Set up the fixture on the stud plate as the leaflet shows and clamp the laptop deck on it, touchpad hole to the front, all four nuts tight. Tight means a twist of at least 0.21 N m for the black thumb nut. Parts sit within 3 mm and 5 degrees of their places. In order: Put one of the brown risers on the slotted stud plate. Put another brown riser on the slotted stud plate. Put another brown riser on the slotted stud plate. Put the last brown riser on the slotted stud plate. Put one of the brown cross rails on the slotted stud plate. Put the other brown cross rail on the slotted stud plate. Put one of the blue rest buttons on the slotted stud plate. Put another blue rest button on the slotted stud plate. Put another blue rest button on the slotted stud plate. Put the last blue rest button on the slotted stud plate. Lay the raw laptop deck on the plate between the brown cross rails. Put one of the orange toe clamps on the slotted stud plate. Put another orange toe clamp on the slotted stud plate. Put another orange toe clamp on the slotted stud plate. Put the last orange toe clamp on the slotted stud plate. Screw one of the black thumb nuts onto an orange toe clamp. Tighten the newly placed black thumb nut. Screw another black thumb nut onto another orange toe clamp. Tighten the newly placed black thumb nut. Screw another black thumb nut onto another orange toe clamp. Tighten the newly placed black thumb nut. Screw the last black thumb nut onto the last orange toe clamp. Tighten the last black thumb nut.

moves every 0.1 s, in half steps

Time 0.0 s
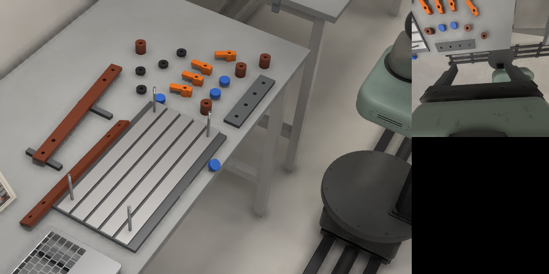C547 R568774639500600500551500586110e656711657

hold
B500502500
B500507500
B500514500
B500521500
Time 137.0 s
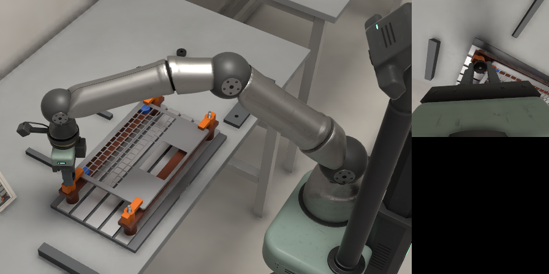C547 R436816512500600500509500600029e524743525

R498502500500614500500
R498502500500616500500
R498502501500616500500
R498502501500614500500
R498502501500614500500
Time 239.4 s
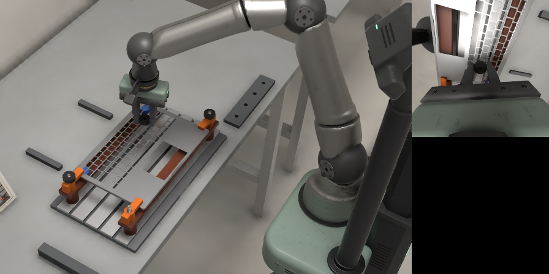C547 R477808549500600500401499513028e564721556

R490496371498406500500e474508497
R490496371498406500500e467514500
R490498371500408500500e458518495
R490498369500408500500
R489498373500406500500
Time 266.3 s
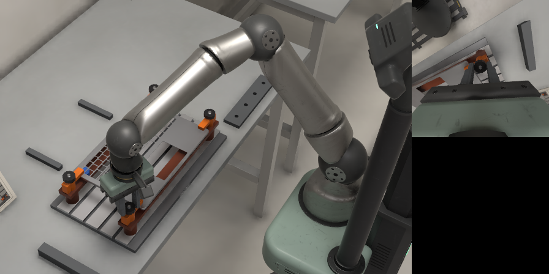C547 R472816490500600500421500439028e541730542

R500500498500606500500
R500500498500606500500
R499500498500608500500
R499500498500608500500
R499500498500608500500e510490476
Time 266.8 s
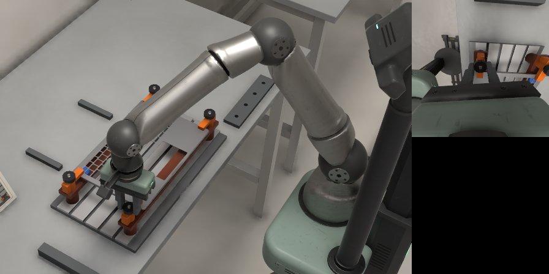C547 R473816490500600500412500547028e545725533

R499500498500608500500
R499500498500608500500
R498500500500608500500
R498500500500608500500
R496500499500608500500
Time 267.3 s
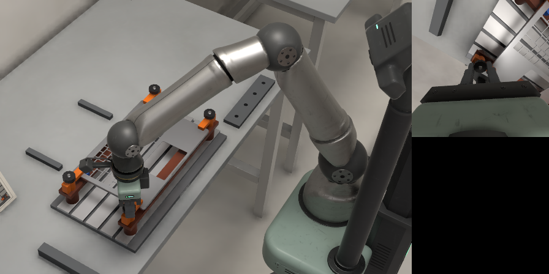C547 R473816490500600500496500600028e548723526

R496500499500608500500
R496500499500608500500
R498500500500608500500
R498500501502608500500
R498500501502608500500
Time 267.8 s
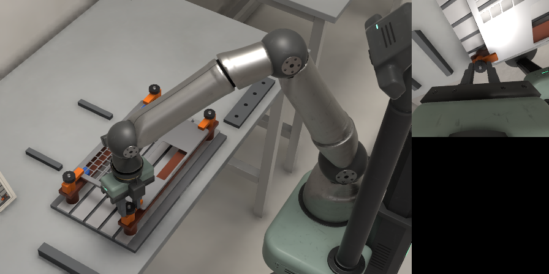C547 R473816490500600500584500554028e550722520

R498500501500608500500
R498500501500608500500
R498500501502604500500e503500488
R500500502502596500500
R500500502500584500500
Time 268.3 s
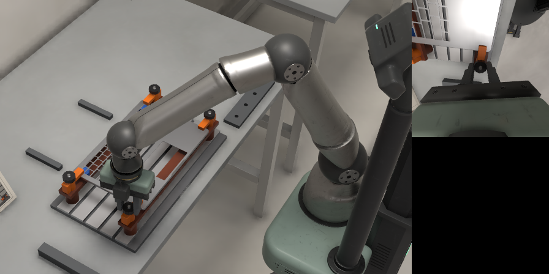C547 R472816490500600500595500470028e551721515

R500500500500570500500
R498500500500558500500
R498500500500550500490
R500502502500536500500
hold
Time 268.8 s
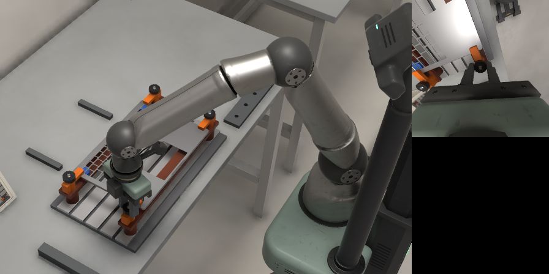C547 R472816490500600500568500426028e552721513

R500502500500504500504
hold
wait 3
R500502500500524500500
R500502500500544500500
R500500500500534500500
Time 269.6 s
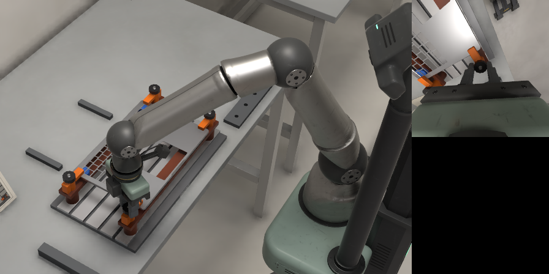C547 R472816490500600500555500416029e552721512

hold
hold
R500500500500502500517
hold
hold
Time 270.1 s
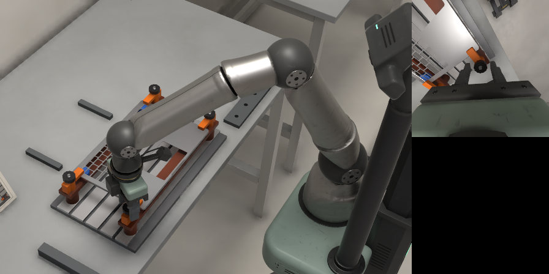C547 R472817490500600500550500413046e552721512

hold
R500498500
R500488500
R500472500
R500448500
R500428500
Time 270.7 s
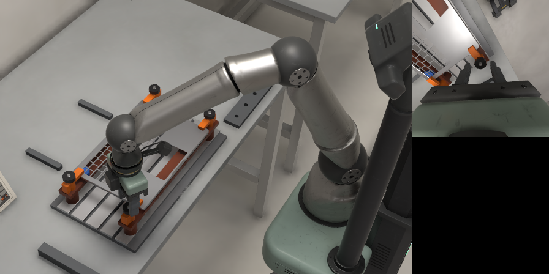C547 R472810490500600500550500413046e555720512

R500418500
R500420500
R500442500
R500464500
R500484500
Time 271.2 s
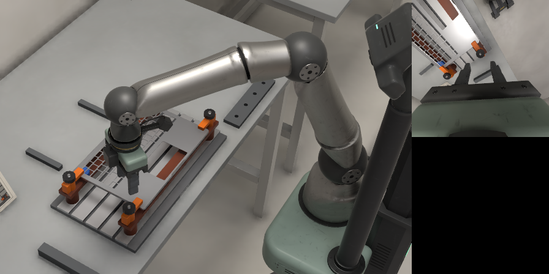C547 R472793490500600500550500413046e559718513

R500496500
hold
hold
hold
hold
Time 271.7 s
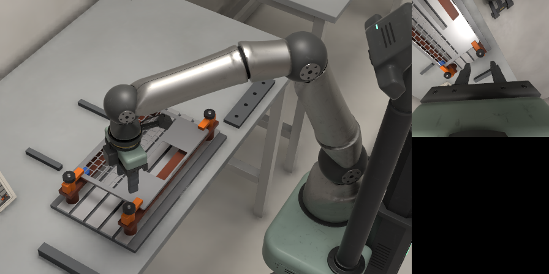C547 R472792490500600500550500413046e559718513

hold
hold
hold
hold
hold
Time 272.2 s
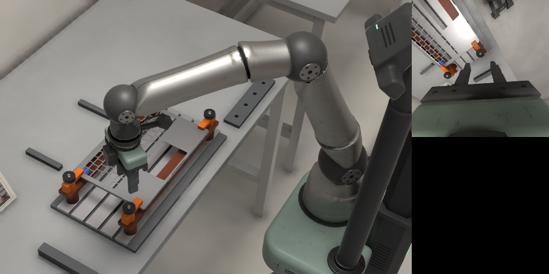C547 R472792490500600500550500413046e559718513

done
